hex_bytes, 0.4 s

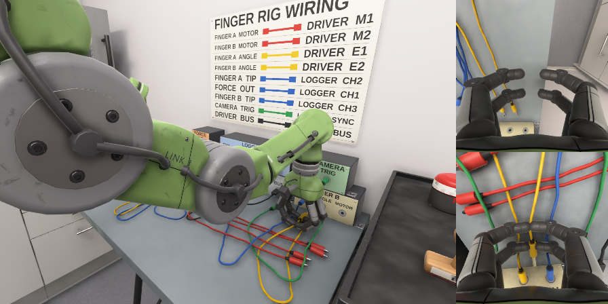R 185 365 499, 0 100 0, -68 0 73, 0, tips 18 -8 130, 18 4 130, -18 12 128, -18 -11 128. L -299 310 751, 0 100 0, -76 0 65, 21, tips 18 18 131, 18 -19 130, -18 -18 131, -18 18 131. Base. Camera 370, 0 32 95, 100 -1 0

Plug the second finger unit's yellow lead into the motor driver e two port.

82D8944AA8018067F7FFF8008008008008008008008008008008008007FC7FD801800800800D4D800800800800800800800800800800800800800800800
